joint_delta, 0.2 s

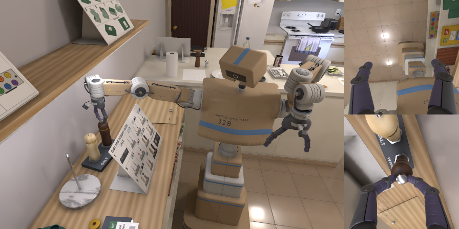R joints -43 129 -40 26 -73 92 162, 211 -743 216, 0 1 -100, -46 -89 0, 21, tips 0 -20 146, 0 18 147. L joints 164 -3 -146 79 -50 81 -107, 378 157 343, 0 0 -100, 0 -100 0, 126, tips 0 75 146, 0 -74 147. Torso joints 462. Base. Camera 1065 -162 902, -81 -17 -56, -21 98 1

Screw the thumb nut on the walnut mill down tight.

R503499502503502495437512t500493500i500508500 L499500501501500499501500 B500500500
